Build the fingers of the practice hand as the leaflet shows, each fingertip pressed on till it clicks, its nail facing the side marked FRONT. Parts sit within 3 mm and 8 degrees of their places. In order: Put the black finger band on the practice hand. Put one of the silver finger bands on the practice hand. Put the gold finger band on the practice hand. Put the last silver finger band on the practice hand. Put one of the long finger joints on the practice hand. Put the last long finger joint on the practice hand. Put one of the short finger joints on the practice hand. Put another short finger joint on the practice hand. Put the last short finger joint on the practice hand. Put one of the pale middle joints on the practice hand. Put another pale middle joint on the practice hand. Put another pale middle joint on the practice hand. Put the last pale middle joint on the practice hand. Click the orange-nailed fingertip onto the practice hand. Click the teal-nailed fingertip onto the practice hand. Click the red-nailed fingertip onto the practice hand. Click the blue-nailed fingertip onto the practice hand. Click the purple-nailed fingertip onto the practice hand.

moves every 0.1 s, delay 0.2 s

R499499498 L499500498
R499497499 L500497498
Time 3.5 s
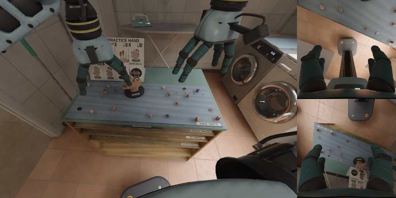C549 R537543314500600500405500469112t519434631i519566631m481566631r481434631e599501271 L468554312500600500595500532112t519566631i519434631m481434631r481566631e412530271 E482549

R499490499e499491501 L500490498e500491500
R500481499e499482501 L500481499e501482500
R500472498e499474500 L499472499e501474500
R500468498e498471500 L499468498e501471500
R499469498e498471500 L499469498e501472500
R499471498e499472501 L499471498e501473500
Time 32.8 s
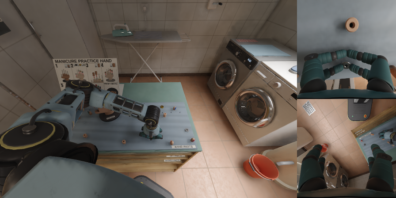C549 R588543262500600500412500547112t519434631i519566631m481566631r481434631e600502188 L504656313500600500599500488000t519506608i519494608m481486608r481514608e432577321 E529549

Li500504497m500505498
Lt500497498r500495498
Li500505496m500506497
Li500505497
L499498499
L499495499
L499489499
L499481499
L498472500500499500500r500494497
L496463501500497500500
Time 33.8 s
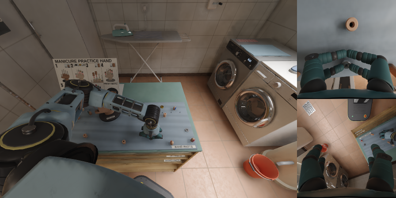C549 R587543262500600500412500547112t519434631i519566631m481566631r481434631e600502188 L504653312500600500599500488000t519506608i519494608m481487608r481514608e431575321 E529549

L485458505500493500500
L470455512500486500500
L453457518500479501500
L442460522500473501500
L434464524500468501500
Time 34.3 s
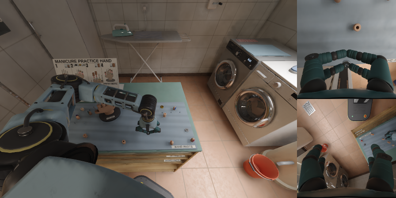C549 R587543262500600500412500547112t519434631i519566631m481566631r481434631e600502188 L496636316501600500600499501000t519506608i519494608m481487608r481514609e420567319 E529549

L431467524500464500500
L431468524499461500500
L431469523499459501500
L431469522499457501500
L432469521500457501500
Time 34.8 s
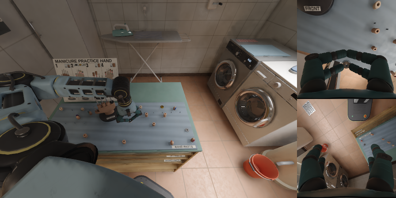C549 R588543262500600500412500547112t519434631i519566631m481566631r481434631e600502188 L469623325501600500587499549000t519506608i519494608m481487608r481513609e397555302 E529549

L432468521500457501500e473484450
L431468521500457501500
L430469521499458500500
L429470522499460500500
L432475522500465500500
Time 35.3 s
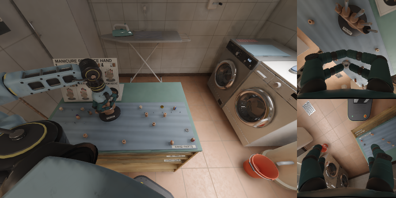C549 R588543262500600500412500547112t519434631i519566631m481566631r481434631e600502188 L442610334501600500544499590000t519506608i519494608m481487608r481513609e386547281 E529549

L437484520500471501500e495497480
L448498516500477501500e497501488
L462516511500483501500
L477533507500489501500
L488547503
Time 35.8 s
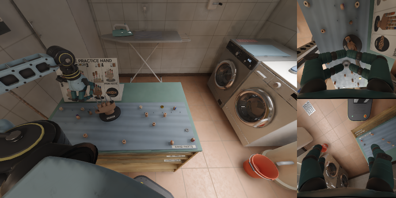C549 R588543262500600500412500547112t519434631i519566631m481566631r481434631e600502188 L418606342501600500506500600000t519506608i519494608m481487608r481513609e384546273 E529549

L495549501
L498542499
L499529498m500505497
L500516498
hold
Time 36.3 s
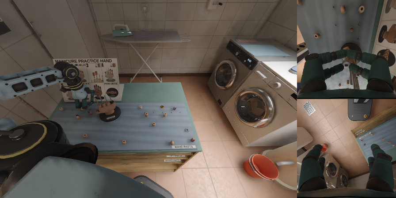C549 R588544262500600500412500547112t519434631i519566631m481566631r481434631e600502188 L415623343500600499501501600000t519506608i519494608m481487608r481513609e385547276 E529549

hold
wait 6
L501498498
hold
hold
hold
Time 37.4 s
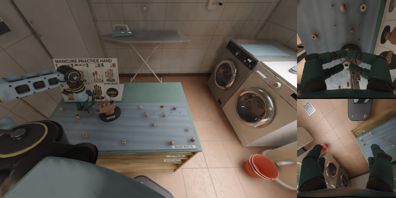C549 R588544262500600500412500547112t519434631i519566631m481566631r481434631e600502188 L416625343500600500501500600000t519506608i519494608m481487608r481513609e385547276 E529549

L500502499502500501500
L501504499503500501500
L501507499503500501500
L501508499503500501500
L500511499
L500513498
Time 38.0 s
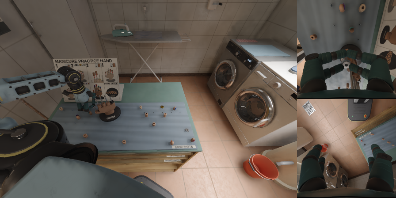C549 R588544262500600500412500547112t519434631i519566631m481566631r481434631e600502188 L416626343499600503501497600000t519506608i519494608m481487608r481513609e385546276 E529549

L500518499
L500522499
L501521499
L500516498
L500509498
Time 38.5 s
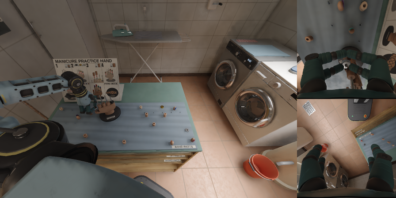C549 R588544262500600500412500547112t519434631i519566631m481566631r481434631e600502188 L416634343499600504501496600000t519506608i519494608m481487608r481513609e386547279 E529549

L500504498
hold
hold
hold
Lt500499499i500503498m500504498r500496497
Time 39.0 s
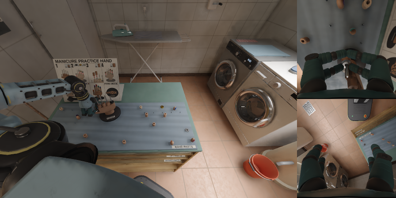C549 R588544262500600500412500547112t519434631i519566631m481566631r481434631e600502188 L416637343499600504501496600000t519506608i519494608m481487608r481513609e386547279 E529549

Lt500506500i500495499m500499499r500501498
Lt500512501i500487501m500494501r500506500
Lt500514501i500485501m500492501r500508500
Lt500511501
hold
Lt500502500i500497500
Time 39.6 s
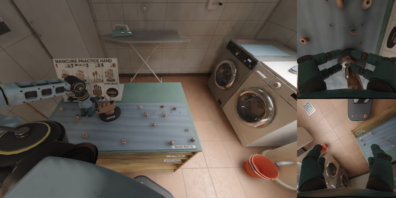C549 R588544262500600500412500547112t519434631i519566631m481566631r481434631e600502188 L416637343499600504501496600023t519520609i519481609m481480609r481520609e386547279 E529549

hold
L500496499
L500490499e498502494
L500480499
L501469499
L500459498
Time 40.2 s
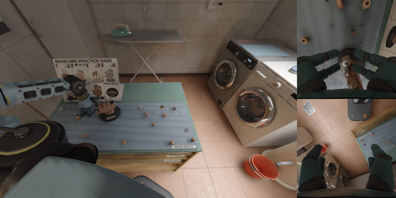C549 R588543262500600499412500547112t519434631i519566631m481566631r481434631e600501188 L416634343499600504501496600027t519522609i519478609m481479609r481521609e386547278 E529549

L501452498
L500446499
L502440499e498499490
L508444501499501500500e499503498
L520456503
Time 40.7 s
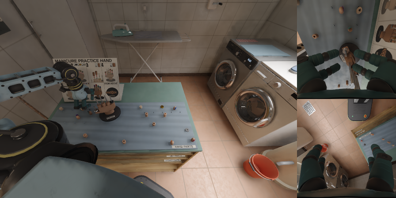C549 R588543262500600500412500547112t519434631i519566631m481566631r481434631e600501188 L416614343499600504501496600028t519522609i519478609m481479609r481521609e384545273 E529549

L536475506499502500500
L554494510499503500500
L566509513499504500500
L574518514499505499500
L577524514499506499500
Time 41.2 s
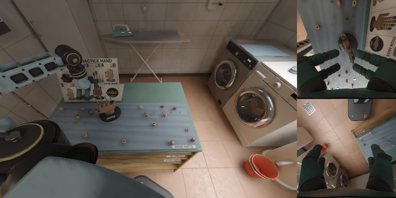C549 R588544262500600500412500547112t519434631i519566631m481566631r481434631e600502188 L431605346498600503504497600028t519522609i519478609m481479609r481521609e387548283 E529549

L577526514500507499500
L577527514500507499500
L577528514500507499500
L577528514500507499500
L578528514500508499500
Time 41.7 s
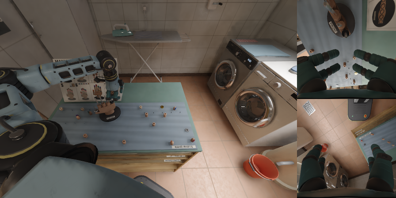C549 R588543262500600500412500547112t519434631i519566631m481566631r481434631e600502188 L462616353499600502513498599028t519522609i519478609m481479609r481521609e401555307 E529549

L577528514500508499500
L577528514500507499500e566517533
L577529514500506499500
L577529515501506499500
L572531514501506499500
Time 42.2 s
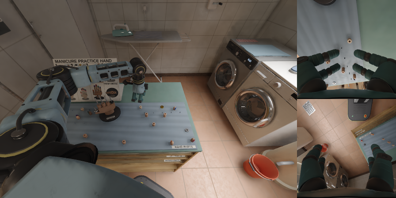C549 R587543262500600500412500547112t519434631i519566631m481566631r481434631e600502188 L493628360499600499523501597028t519522609i519478609m481479609r481521609e427563323 E529549

L565534512
L550534509501503499500
L532532506502502499500
L516524503
L505515501
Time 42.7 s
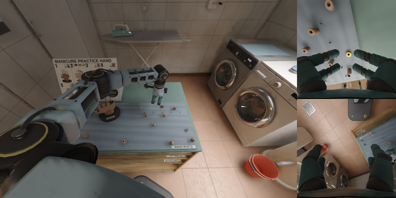C549 R587543262500600500412500547112t519434631i519566631m481566631r481434631e599502187 L517641365499600499529502596028t519522609i519478609m481479609r481521609e453570326 E529549

hold
L499502500
hold
hold
hold
hold
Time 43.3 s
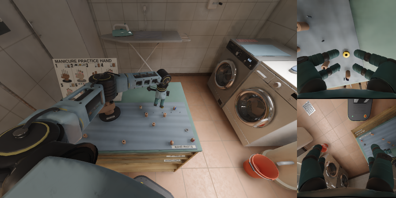C549 R587543262500600500412500547112t519434631i519566631m481566631r481434631e600502187 L519645365500600500529500596028t519522609i519478609m481479609r481521609e456572325 E529549

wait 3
L498500500
hold
hold
L499499499
hold
hold
L499507499
L498514499
L498520499
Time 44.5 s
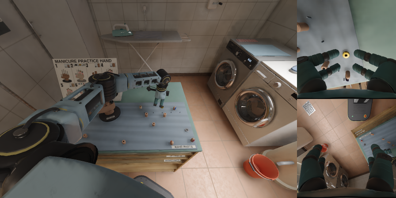C549 R587543262500600500412500547112t519434631i519566631m481566631r481434631e600502187 L519645366500600500529500596028t519522609i519478609m481479609r481521609e456572325 E529549

L498522499500500500500
L499519499
L499515498
L499511499500500500500
L499508499
